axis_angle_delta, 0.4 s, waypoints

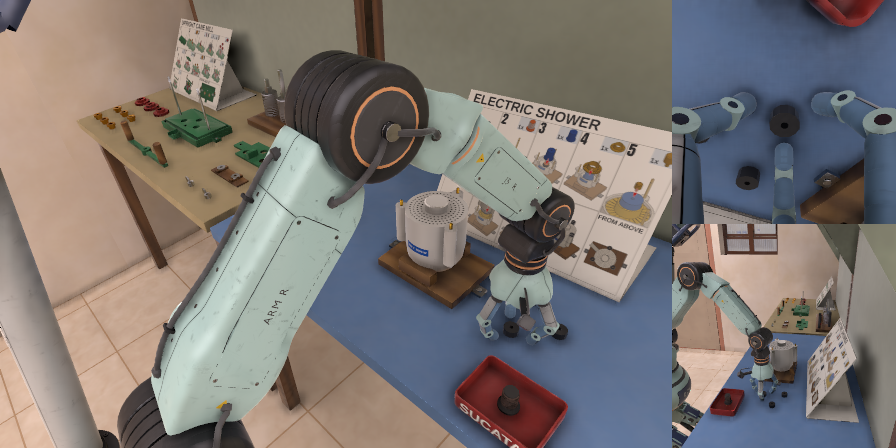R 453 -172 19, 0 0 -100, 8 100 0, 53, tips 0 -34 147, 30 17 147, -30 17 147. Camera -94 -310 658, 58 55 -60, 62 -77 -11

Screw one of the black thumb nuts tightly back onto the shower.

position: 0.0 0.0 -0.1; rotation: 0.36 -0.15 0.92 0.9; gripper: 3.8; thumb: 0.0 0.9 0.0; index: -0.9 -0.4 0.0; middle: 0.9 -0.5 0.0
